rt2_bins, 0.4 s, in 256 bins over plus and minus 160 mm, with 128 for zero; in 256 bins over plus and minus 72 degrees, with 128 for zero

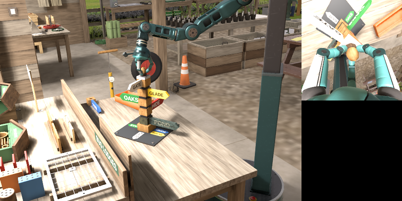R 572 307 380, 7 -21 -97, 1 -98 21, 28, tips 0 -22 151, 20 11 152, -19 11 150. Base. Camera -121 1880 892, 36 -86 -38, -93 -37 -5

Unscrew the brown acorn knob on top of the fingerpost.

0 127 127 128 128 128 212 233 128 134 124 122 124 122 134 125 123 128 128 128
